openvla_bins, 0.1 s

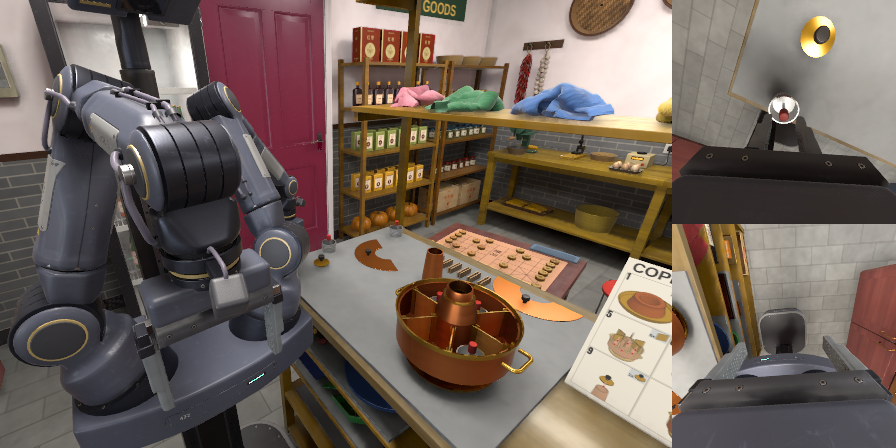R -122 156 362, 1 92 40, -79 25 -56, 110. L -155 92 1065, 1 92 39, 83 21 -51, 34. Base. Camera 1458, -1 -92 -40

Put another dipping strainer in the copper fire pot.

128 128 128 128 128 128 255 128 128 128 128 128 128 78 128 128 128
